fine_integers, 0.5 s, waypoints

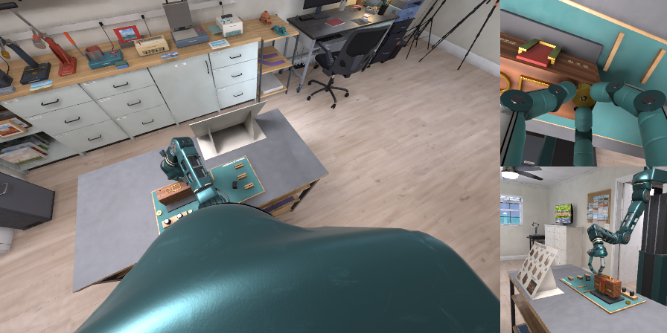R 522 148 143, 0 0 -100, -10 -99 0, 19, tips 0 -17 153, 14 8 151, -16 9 152. Base. Camera 90 -23 858, 46 -18 -87, -35 -94 0
52228,14794,14278,-31343,1588,-35,1871,0,-1748,15311,1433,827,15129,-1640,947,15235,0,0,0

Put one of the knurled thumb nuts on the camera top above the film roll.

52181,14830,13916,-28604,13062,79,2561,0,-2206,15187,1934,1128,15125,-1977,1168,15131,0,1,-2
